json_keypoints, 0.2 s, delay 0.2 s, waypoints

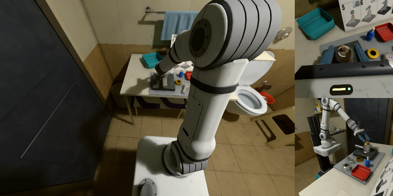R 628 57 159, 79 -20 -58, -25 -97 -1, 54. Base. Camera -2 155 622, 59 4 -80, 7 -100 0
{"arm": {"points": [533.0, 81.3, 227.9, 637.5, 93.3, 159.1, 619.0, 21.4, 158.6]}, "base": [0.0, 0.0, 0.000]}

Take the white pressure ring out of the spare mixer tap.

{"arm": {"points": [532.4, 81.5, 223.8, 631.9, 74.2, 155.1, 623.4, 41.0, 154.8]}, "base": [0.2, 0.0, 0.000]}
